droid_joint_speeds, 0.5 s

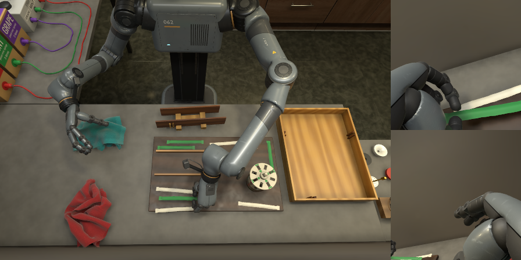R joints -8 28 26 128 78 -58 25, 524 -311 188, 36 81 -47, 92 -23 32, 96, tips 17 -13 122, 29 106 123, 6 107 125, -18 107 121. L joints 79 41 -82 61 -103 44 -119, 721 38 55, -1 -34 -94, -98 -18 7, 0, tips 17 -33 108, 25 -57 109, 6 -44 66, -13 -42 58. Torso joints 565. Base. Camera 843 26 945, -41 1 -91, -1 100 2

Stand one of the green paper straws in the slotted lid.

[0.00, 0.00, 0.00, 0.00, 0.00, 0.00, 0.00, 0.00, 0.000, 0.000, 0.000, 0.000, 0.000, 0.000, 0.000, 0.000, 0.000, 0.000, 0.000, 0.000, 0.36, -0.01, -0.15, -0.05, -0.08, 0.63, -0.19, 1.00, 0.000, 0.000, 0.000, 0.000, 0.000, 0.000, 0.000, 0.000, 0.000, 0.000, 0.000, 0.000, 0.000, 0.000, 0.000, 0.000]
